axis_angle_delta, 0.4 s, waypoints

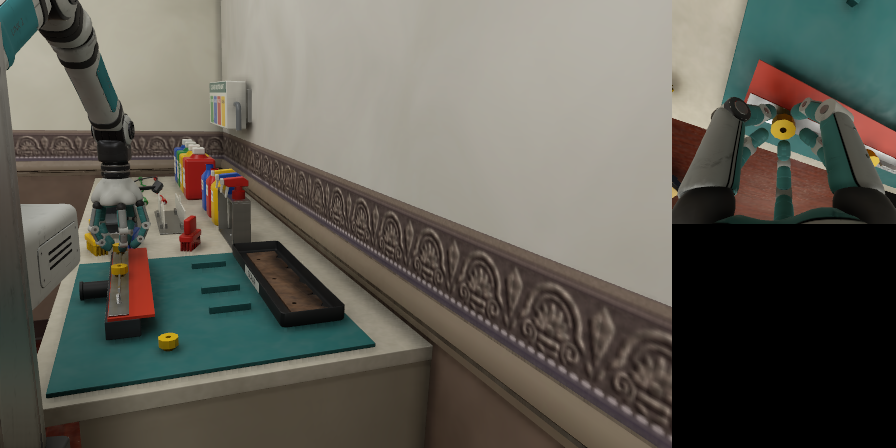R 703 -31 82, 0 0 -100, -96 27 0, 41, tips 0 -29 147, 27 -9 147, 17 23 147, -17 23 146, -27 -9 147. Camera -502 -309 411, 96 -17 -23, -17 -99 3

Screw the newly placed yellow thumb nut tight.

position: 0.1 0.1 -0.6; rotation: 0.06 -0.15 0.99 0.3; gripper: 2.8; thumb: 0.0 0.9 0.0; index: -0.8 0.3 0.0; middle: -0.4 -0.5 0.0; ring: 0.3 -0.4 0.0; little: 0.7 0.3 0.0
